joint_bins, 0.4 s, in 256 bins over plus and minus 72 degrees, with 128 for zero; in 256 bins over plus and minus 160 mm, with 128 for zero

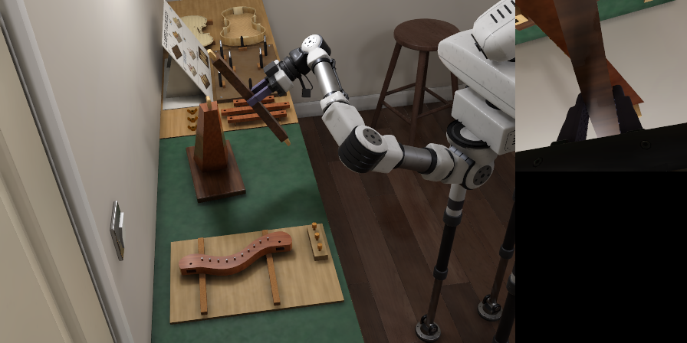R joints -7 114 71 102 -59 -99 -77, 711 -367 310, 84 -12 -53, 18 98 6, 30. Torso joints 516. Camera 1132 997 1166, -23 -75 -62, -94 34 -7

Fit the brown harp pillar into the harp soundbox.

155 125 144 108 160 132 125 0 128
